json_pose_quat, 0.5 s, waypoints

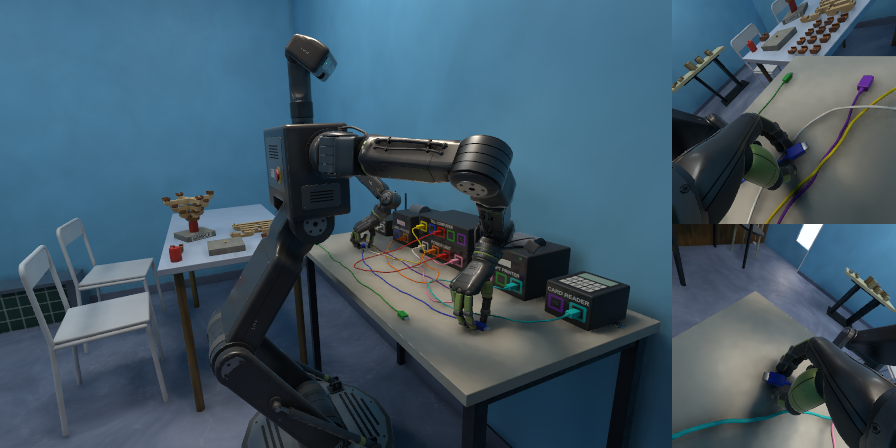R 284 -414 15, 2 -13 -99, -99 -10 0, 25, tips 15 26 124, 24 67 125, 6 66 125, -10 40 66, -22 40 59. L 319 251 16, 6 13 -99, 89 -46 -1, 25, tips 14 -27 124, 23 -66 125, 6 -67 125, -10 -40 66, -21 -39 60. Base. Camera -274 -994 444, 35 91 -24, 93 -37 -5
{"right": {"position": [0.284, -0.414, 0.015], "rotation": [0.045, 0.740, -0.669, 0.050], "gripper": 0.025, "thumb": [0.015, 0.026, 0.124], "index": [0.024, 0.067, 0.125], "middle": [0.006, 0.066, 0.125], "ring": [-0.010, 0.040, 0.066], "little": [-0.022, 0.040, 0.059]}, "left": {"position": [0.319, 0.251, 0.016], "rotation": [0.041, -0.852, -0.519, -0.059], "gripper": 0.025, "thumb": [0.014, -0.027, 0.124], "index": [0.023, -0.066, 0.125], "middle": [0.006, -0.067, 0.125], "ring": [-0.010, -0.040, 0.066], "little": [-0.021, -0.039, 0.060]}, "base": [0.000, 0.000, 0.000]}

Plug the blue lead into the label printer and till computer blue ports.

{"right": {"position": [0.284, -0.413, 0.015], "rotation": [0.044, 0.740, -0.669, 0.051], "gripper": 0.026, "thumb": [0.015, 0.027, 0.124], "middle": [0.007, 0.068, 0.127], "ring": [-0.010, 0.040, 0.065], "little": [-0.021, 0.040, 0.059]}, "left": {"position": [0.320, 0.257, 0.014], "rotation": [0.043, -0.785, -0.615, -0.057], "gripper": 0.026, "thumb": [0.015, -0.027, 0.124], "index": [0.023, -0.069, 0.126]}}
